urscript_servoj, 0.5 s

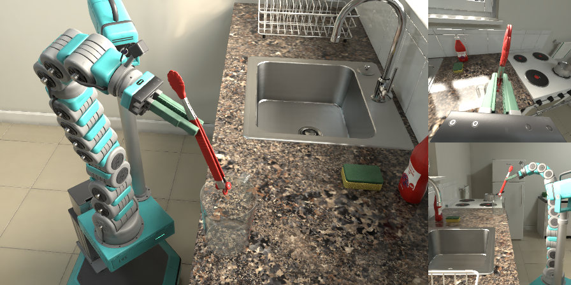R joints -22 1 9 3 -2 32 161, 511 20 1210, 83 41 -38, 44 -90 0, 10. Torso joints 204. Camera 993 -333 1659, -59 50 -63, 63 77 1
servoj([-0.3836, 0.0230, 0.1620, 0.0541, -0.0345, 0.5586, 2.8033])
rq_move(222)
set_torso([0.204])

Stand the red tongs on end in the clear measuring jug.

servoj([-0.3902, -0.0309, 0.1889, 0.1871, -0.1532, 0.4654, 2.8228])
rq_move(252)
